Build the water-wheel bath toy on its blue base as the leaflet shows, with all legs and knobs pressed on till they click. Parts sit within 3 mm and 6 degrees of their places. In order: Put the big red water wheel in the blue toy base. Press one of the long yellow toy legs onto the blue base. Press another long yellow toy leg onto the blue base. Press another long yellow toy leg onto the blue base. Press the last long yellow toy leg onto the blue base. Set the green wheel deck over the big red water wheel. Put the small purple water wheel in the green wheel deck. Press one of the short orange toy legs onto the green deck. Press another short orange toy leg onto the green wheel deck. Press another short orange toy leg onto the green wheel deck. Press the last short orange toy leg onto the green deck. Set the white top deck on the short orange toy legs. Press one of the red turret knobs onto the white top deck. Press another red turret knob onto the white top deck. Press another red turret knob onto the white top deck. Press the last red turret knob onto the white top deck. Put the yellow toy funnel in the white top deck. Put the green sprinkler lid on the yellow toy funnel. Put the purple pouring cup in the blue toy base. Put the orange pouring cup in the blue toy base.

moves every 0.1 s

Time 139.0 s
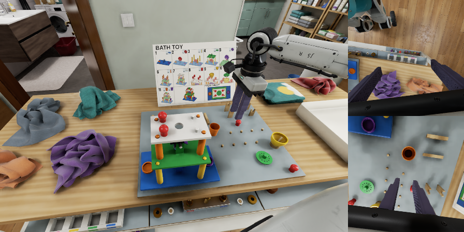C543 R559603361500600499486501599034e610536307 L398545253500600500409500458128e376511190 E476543

R529526524e498503502
R519525517e497504503
R509522510
R503512504
hold
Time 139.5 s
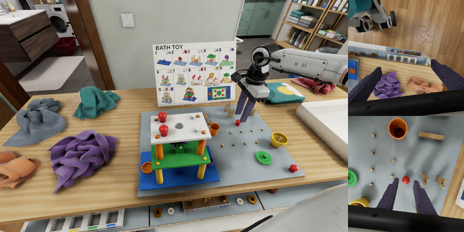C543 R570616371500600500487500599038e608538308 L398545253500600500409500458128e376511190 E476543

hold
hold
R500512500
R500522500
R500522500
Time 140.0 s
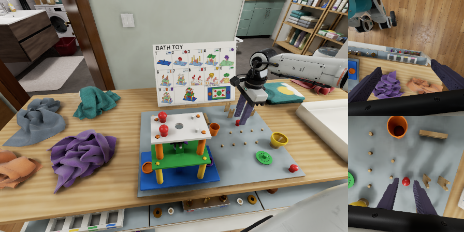C543 R570621371500600500487500599038e608539308 L398545253500600500409500458128e376511190 E476543

R500517500
R500510500
hold
hold
R500499500500500500462
hold
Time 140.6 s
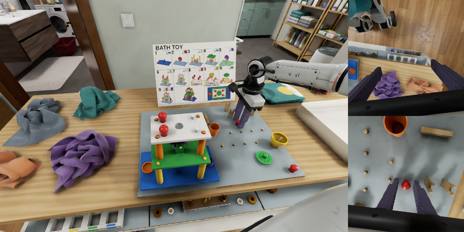C543 R570626371500600500487500599038e607541308 L398545253500600500409500458128e376511190 E476543

hold
hold
hold
hold
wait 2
R498486499
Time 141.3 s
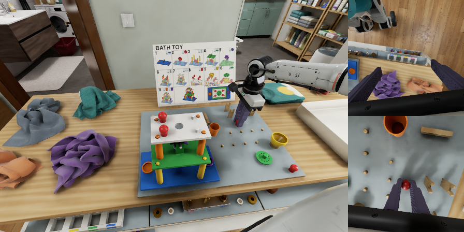C543 R570626371500600500487500599021e607541308 L398545253500600500409500458128e376511190 E476543

R494470497
R485463490
R476464483
R470466480
R468467478
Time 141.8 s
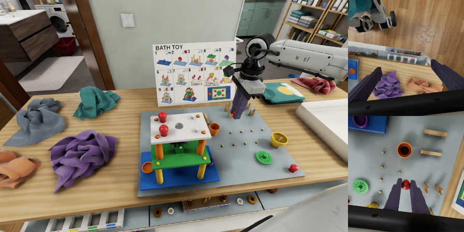C543 R559605363500600501487499599021e609536307 L398545253500600500409500458128e376511190 E476543

R468467477e496489503
R469467477e493486505
R470467477
R470466477
R470466476
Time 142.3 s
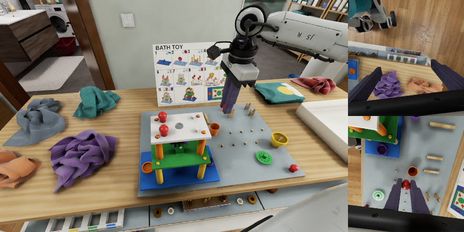C543 R542586350500600501487499599021e605530310 L398545253500600500409500458128e376511190 E476543

R470467475
R469469475
R467472475
R465474474
R465476473
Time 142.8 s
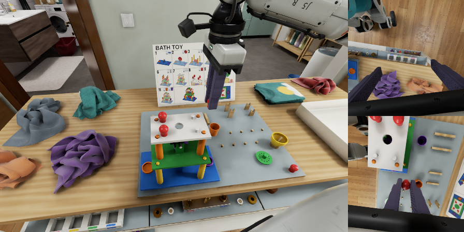C543 R524570336501600500487500599021e595522315 L398545253500600500409500458128e376511190 E476543

R466480474500500501500e476482508
R469486477
R479498484
R489509492
R496509497
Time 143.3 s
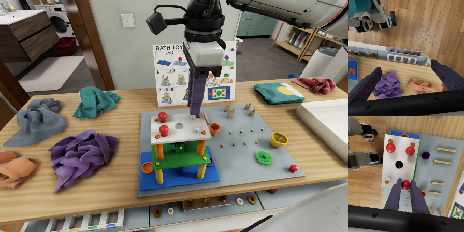C543 R512568326500600500487500599021e585517319 L398545253500600500409500458128e376511190 E476543

hold
R500501500
hold
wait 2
R500502500
R500504500
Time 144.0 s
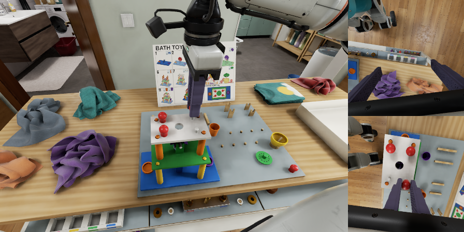C543 R512569326500600500487500599021e585518319 L398545253500600500409500458128e376511190 E476543

R500507500
R500508500
R500508500
R500508500
R500509500
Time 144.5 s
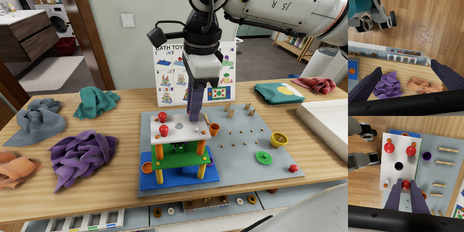C543 R512573326500600500487499599021e585519319 L398545253500600500409500458128e376511190 E476543

R500509500
R500510500
hold
R500509500499499500500
hold
hold
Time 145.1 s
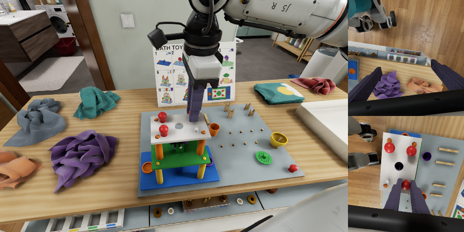C543 R512573327499600501486499599021e586520320 L398545253500600500409500458128e375511190 E476543

R500505500499500500512
R500501500
R500500500
hold
hold
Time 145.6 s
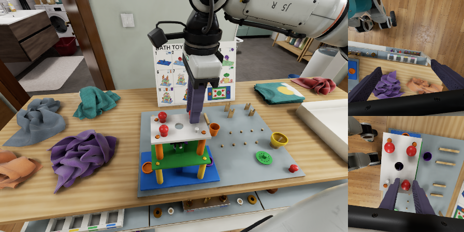C543 R512573326499600500486500599033e586520319 L398545253500600500409500458128e376511190 E476543

hold
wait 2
R501485500
R503472500
R513479498
R526494497e522499489
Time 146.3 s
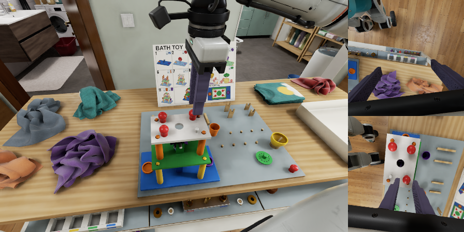C543 R513565326499600500486500599033e587517318 L398545253500600500409500458128e376511190 E476543

R537509497
R543520496
R545526495500500499500
R545526495
R545526495
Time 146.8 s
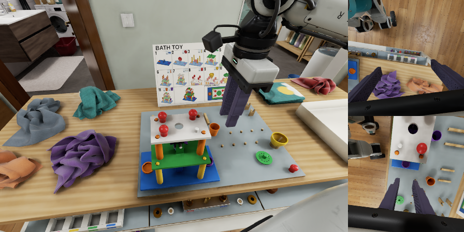C543 R538575324499600500486500599033e609527306 L398545253500600500409500458128e376511190 E476543

R545526495
R545527495
R545526496
R545526496
R545526495
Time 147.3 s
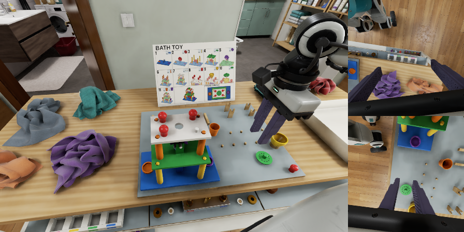C543 R560588322499600500486500599033e627538284 L398545253500600500409500458128e376511190 E476543

R545526495
R544526495500500499505e513513457
R544527494e510512458
R544527494e507510459
R544527494
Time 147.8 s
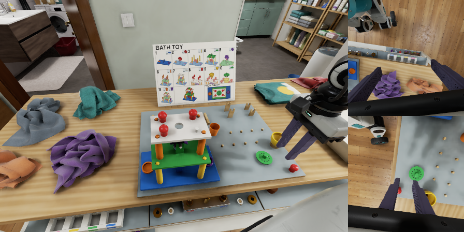C543 R588605319500600500486500599034e634544260 L398545253500600500409500458128e376511190 E476543

R540526494
R530523495
R519519497
R509511499
hold
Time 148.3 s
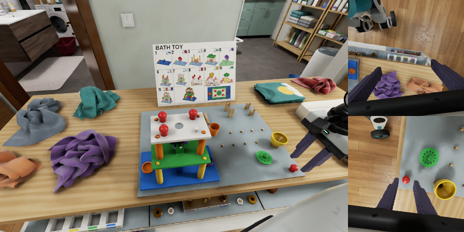C543 R602616317500600500486500599038e635544249 L398545253500600500409500458128e376511190 E476543

hold
R499500500
R499502500
R499511500e500503500
R499520500e500503501
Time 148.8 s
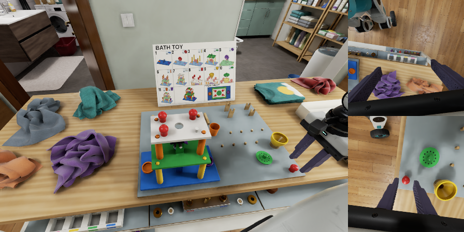C543 R602618317500600500486500599038e635545250 L398545253500600500409500458128e376511190 E476543

R499521500e500502502
R499517500
R500509500
hold
hold
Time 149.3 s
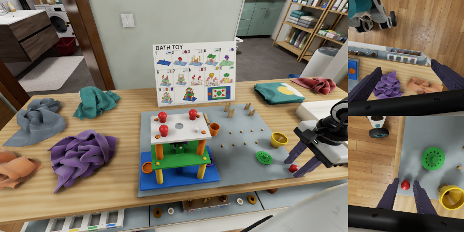C543 R602626317500600500486500599038e635545251 L398545253500600500409500458128e376511190 E476543

R500500500500500500462
hold
hold
hold
hold
hold
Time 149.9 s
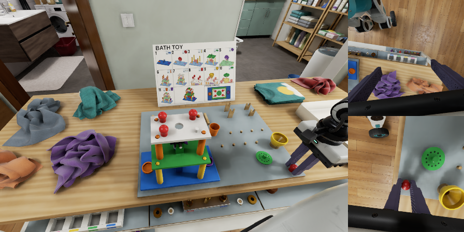C543 R602626317500600500486500599021e635545251 L398545253500600500409500458128e376511190 E476543

hold
hold
R497486500
R493472500
R480467499
R467467499
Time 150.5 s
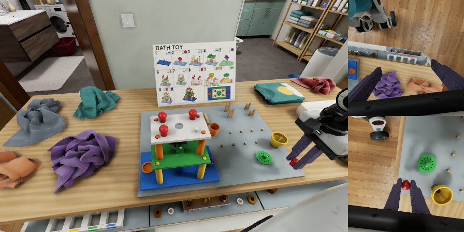C543 R597616317500600500486500599021e635544251 L398545253500600500409500458128e376511190 E476543

R460470500500500500500e499499525
R458472500e497500531
R457472500
R457473499
R457473499
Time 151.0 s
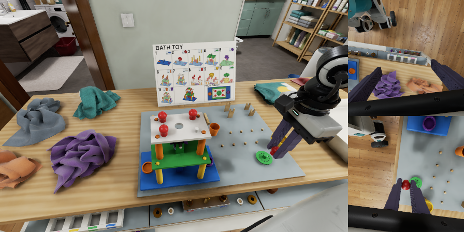C543 R572598316501600501486499599021e632542270 L398545253500600500409500458128e376511190 E476543

R458472500
R458471500
R458471499
R458472499
R457472499e471476539
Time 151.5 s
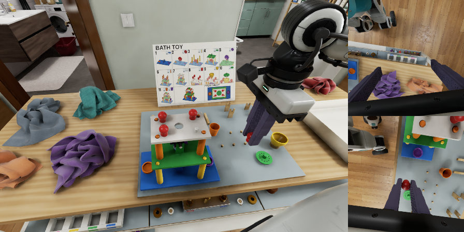C543 R548582315501600500486500599021e620533295 L398545253500600500409500458128e376511190 E476543

R456473500
R456474500500500501500
R456475499
R456477499
R457480499
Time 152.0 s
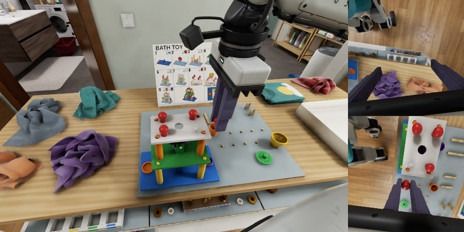C543 R524568314501600500486500599021e598520312 L398545253500600500409500458128e376511190 E476543

R461485500
R473498500
R486510500
R496509500
hold
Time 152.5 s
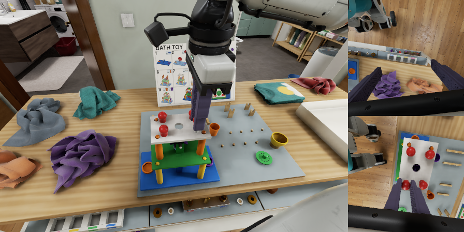C543 R513568314500600500486500599021e586516318 L398545253500600500409500458128e376511190 E476543

hold
hold
R500503501
R500505501
R500507500e502499499
R500508500
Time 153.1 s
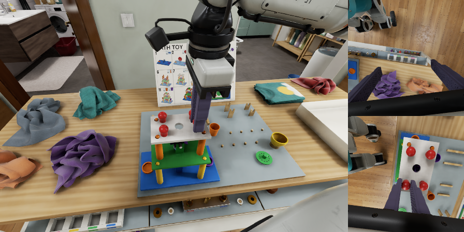C543 R513570314500600500486500599021e587517318 L398545253500600500409500458128e376511190 E476543

R500508500
R500510500
R500509500
R500509500
R500510500
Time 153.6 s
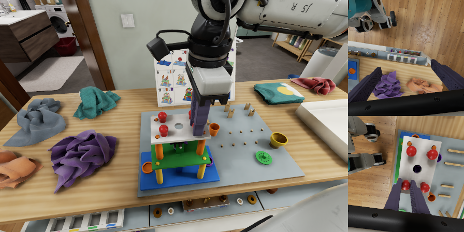C543 R513573315500600501486499599021e587518318 L398545253500600500409500458128e376511190 E476543

hold
hold
R500505500499500500512
R500501500
R500500500
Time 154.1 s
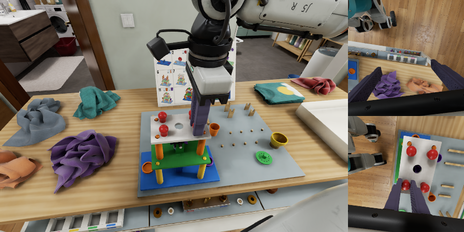C543 R513573314500600500486500599029e587518318 L398545253500600500409500458128e376511190 E476543

hold
hold
hold
hold
hold
R500485500
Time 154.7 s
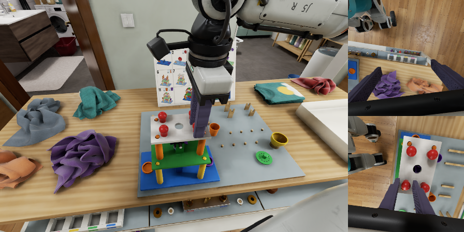C543 R514572314500600500486500599033e588518318 L398545253500600500409500458128e376511190 E476543

R503472501
R513479504
R525494508
R535508512
R541517514
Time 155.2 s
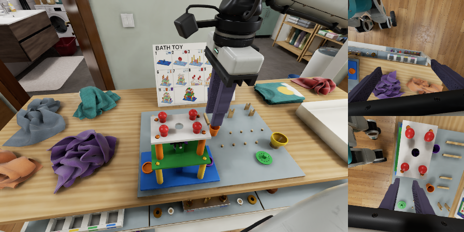C543 R526567319499600500486500599033e596519314 L398545253500600500409500458128e376511190 E476543

R544522514
R544524514
R543525514
R542525514
R542524514
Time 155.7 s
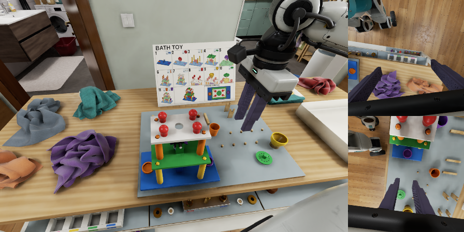C543 R547580326499600500486500599033e616531300 L398545253500600500409500458128e376511190 E476543

R543524514
R543524514
R542524514501500499539
R542525514
R543524514
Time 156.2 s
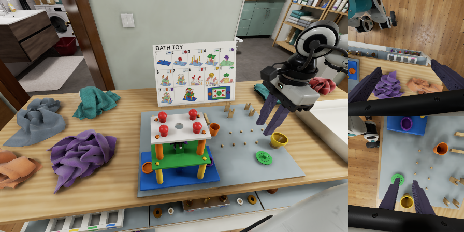C543 R571593334499600500486500599033e627538284 L398545253500600500409500458128e376511190 E476543

R543524514
R542524514e506507484 Le500500499
R541524513
R538523513
R529521509
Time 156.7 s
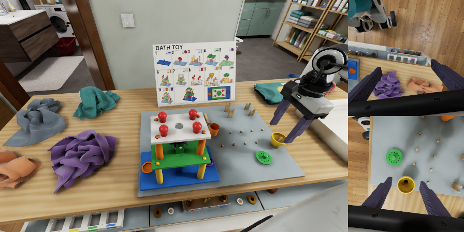C543 R596608342499600500486500599072e630540276 L398545253500600500409500458128e376511190 E476543

R518518506
R508510503
R502503501
hold
hold
hold
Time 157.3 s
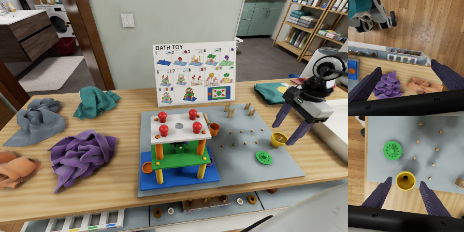C543 R599612343500600501486499599072e631540275 L398545253500600500409500458128e376511190 E476543

R500509500499500500500
R500518500
R500519500
R500514499
R500507499
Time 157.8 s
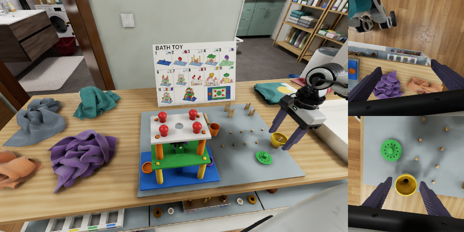C543 R599620343500600500486500599072e630540276 L398545253500600500409500458128e376511190 E476543

R500502500
hold
R500500500500500500460
R500500500500500500460
R500500500500500500460
hold
R500500500500500500460
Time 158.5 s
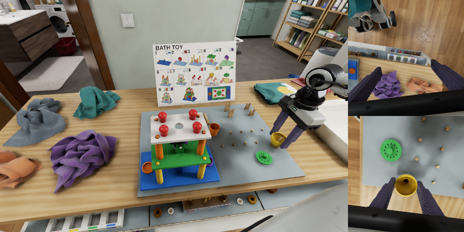C543 R599620343500600500486500599055e630540276 L398545253500600500409500458128e376511190 E476543

R500500500500500500490
R500500500500500500490
R500500500500500500490
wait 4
R499484500
R496470499
R484467495
R471470492
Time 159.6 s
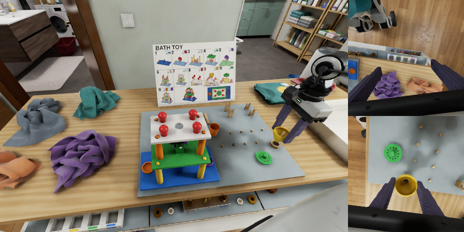C543 R596610342500600500486500599055e630540276 L398545253500600500409500458128e376511190 E476543

R462471490
R458473489
R457473488
R457473488
R457473489
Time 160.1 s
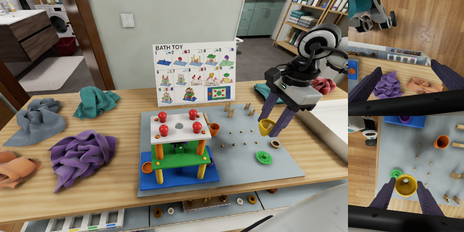C543 R573594336500600500486500599055e627538284 L398545253500600500409500458128e376511190 E476543

R457472489
R457471489e482487527
R458471488e479483528
R458470489e476480528
R459470489
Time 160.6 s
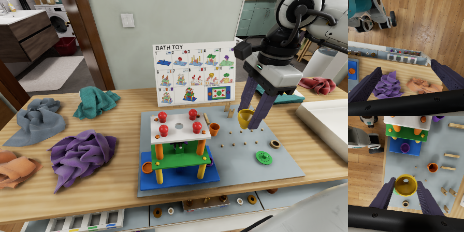C543 R550577329500600500486500599055e615530300 L398545253500600500409500458128e376511190 E476543

R459470490
R458471489
R458471490
R458471491
R458470491e463470513
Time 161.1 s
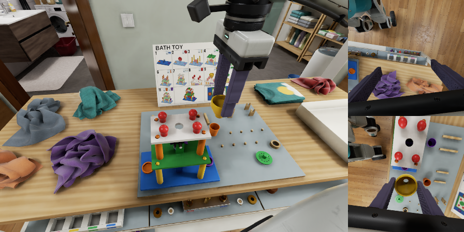C543 R526561324500600500486500599055e596518313 L398545253500600500409500458128e376511190 E476543

R458472492e463466507
R458479493e463473506
R460490493
R470510495
R480527497
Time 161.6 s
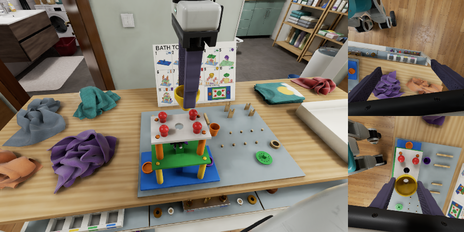C543 R505554319501600500486500599055e577506317 L398545253500600500409500458128e376511190 E476543

R490531499
R497527500
R500516500
hold
hold
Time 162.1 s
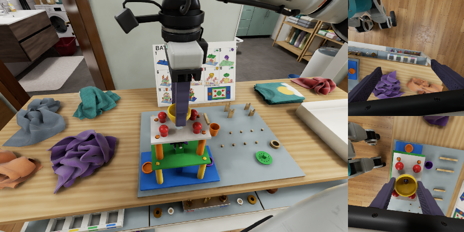C543 R502565319500600500486500599055e576511319 L398545253500600500409500458128e376511190 E476543

hold
R500502500
R501504500
R501506500500501500500
R500506500
R500507500
